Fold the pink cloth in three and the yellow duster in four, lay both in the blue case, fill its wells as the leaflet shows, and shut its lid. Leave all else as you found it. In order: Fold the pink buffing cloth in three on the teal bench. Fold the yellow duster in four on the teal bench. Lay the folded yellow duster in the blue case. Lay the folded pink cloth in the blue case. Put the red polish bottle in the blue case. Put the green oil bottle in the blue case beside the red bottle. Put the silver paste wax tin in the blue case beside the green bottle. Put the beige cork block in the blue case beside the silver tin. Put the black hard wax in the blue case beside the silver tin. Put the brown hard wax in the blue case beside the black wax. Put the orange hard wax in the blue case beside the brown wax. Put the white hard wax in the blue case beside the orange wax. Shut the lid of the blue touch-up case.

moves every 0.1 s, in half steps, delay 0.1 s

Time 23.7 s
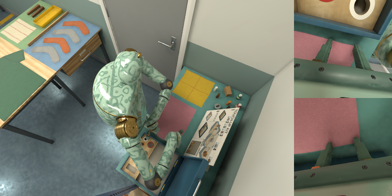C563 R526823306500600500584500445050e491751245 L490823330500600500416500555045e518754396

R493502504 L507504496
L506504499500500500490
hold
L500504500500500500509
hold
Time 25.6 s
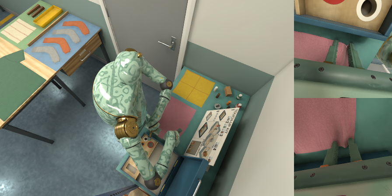C563 R524823308501600500584499445025e491752245 L492823329500600500416500555024e518754396

R493502504500502500497 L507504496
R493502504 L507504496
hold
hold
hold
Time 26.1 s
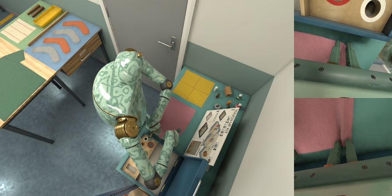C563 R523823308501600500583499445014e491752245 L493823328500600500416500555014e518754395

R497502503500500502493 L504504499500500500493
R497502503500500502493 L504504499500500500493
R497502503500500500495 L504504499
R495502503 L506504499
L505504497
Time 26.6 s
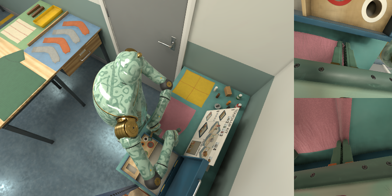C563 R522823309501600500583499445002e491753245 L494823328500600500417500555006e518754395

R496502501
R496502501 L504504499
hold
hold
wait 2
R500488502502500500500 L502490502
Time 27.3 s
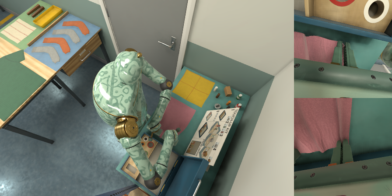C563 R522823309501600500583499445002e491753245 L494823327500600500416500555006e518754395

R501476504 L502478502498500500500
R503470505504500499500 L500472502497500503495
R504470507503500497500 L501470504497500503500
R504472507503500497500 L503470505497500503500
R504474509 L504472507497500503500
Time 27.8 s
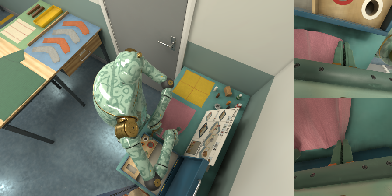C563 R523818310502600502583500445002e491750244 L495817328499600498417500555002e520751397

R507474511503500497500 L504474509
R507472513 L507474511498500500500
R509474514504500499500 L507476513497500503500
R510478516 L509478514497500503500
R510478516502500498500 L510478516
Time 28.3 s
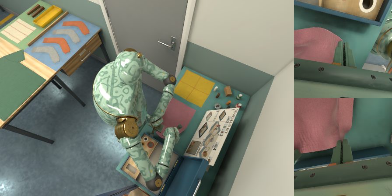C563 R524810313503600506583500445002e494748244 L496810330497600495417500555002e524748401

R510478518503500497500 L510478516498500502500
R513480520 L510480518
R513482522502500498500 L511482520498500500500
R513482522502500498500 L513482522496500501500
R513482522 L513482520
